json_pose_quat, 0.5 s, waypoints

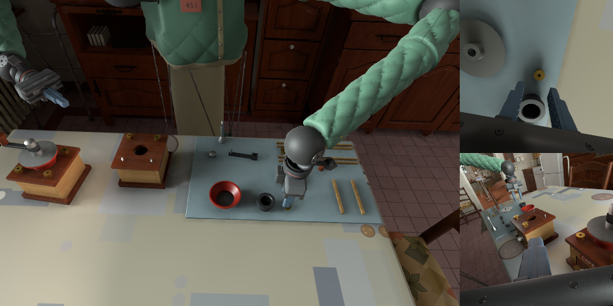R 324 -470 184, 70 68 -22, 70 -72 0, 0. L 723 103 67, 0 0 -100, 94 -35 0, 36. Base. Camera 1078 -175 716, -63 19 -75, 26 97 3
{"right": {"position": [0.324, -0.470, 0.184], "rotation": [0.234, -0.724, -0.294, -0.578], "gripper": 0.000}, "left": {"position": [0.723, 0.103, 0.067], "rotation": [0.001, -0.822, -0.569, 0.001], "gripper": 0.036}, "base": [0.000, 0.000, 0.000]}

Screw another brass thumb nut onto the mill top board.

{"right": {"position": [0.324, -0.470, 0.183]}, "left": {"position": [0.730, 0.112, 0.056], "rotation": [0.002, -0.799, -0.601, 0.001]}}
